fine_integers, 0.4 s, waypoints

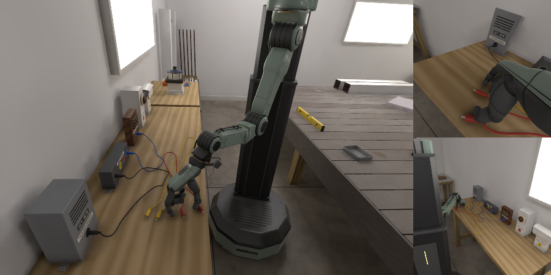R 656 -299 17, 29 18 -94, 53 -85 0, 43, tips 16 14 144, 19 100 146, 8 53 90, -14 48 80. Base. Camera 1186 -133 627, -86 -16 -49, -20 98 4
65611,-29925,1666,-28856,-8353,-5038,4263,1623,1431,14407,1906,9954,14641,821,5253,8974,-1355,4842,7973,0,0,0

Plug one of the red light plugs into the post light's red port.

65618,-29951,1627,-28871,-8378,-5054,3689,1982,1961,13561,2056,9454,13842,821,5254,8985,-1354,4842,7983,2,0,1
